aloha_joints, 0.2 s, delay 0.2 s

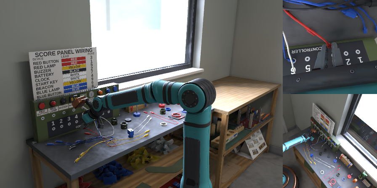R joints -15 -3 113 9 28 -13, 730 196 921, 62 25 -75, -37 93 0, 11. Camera -524 739 1508, 76 -58 -28, -61 -80 1
[-0.260, -0.048, 1.970, 0.164, 0.497, -0.229, 0.10]

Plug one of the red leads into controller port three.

[-0.350, -0.056, 2.048, -0.538, 0.250, 0.622, 0.00]
